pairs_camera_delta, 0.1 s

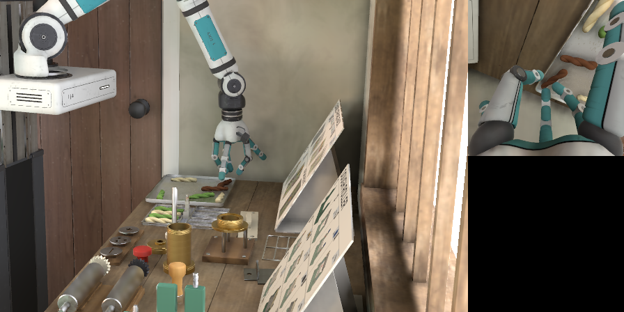R -4 38 2152, 1 96 28, -84 -14 52, 24, tips 0 -20 146, 113 -37 129, 11 16 146, -12 16 147, -112 -36 130. Base. Camera 1423, 2 -97 -24

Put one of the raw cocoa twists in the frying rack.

position x=-2 y=+1 z=+1 rotation rx=-0.1 ry=-0.1 rz=+0.3 grip=+1 thumb thumb_x=+0 thumb_y=+0 thumb_z=+0 index index_x=+0 index_y=+0 index_z=+0 middle middle_x=+0 middle_y=+1 middle_z=+0 ring ring_x=+0 ring_y=+0 ring_z=+0 little little_x=-1 little_y=+0 little_z=-1
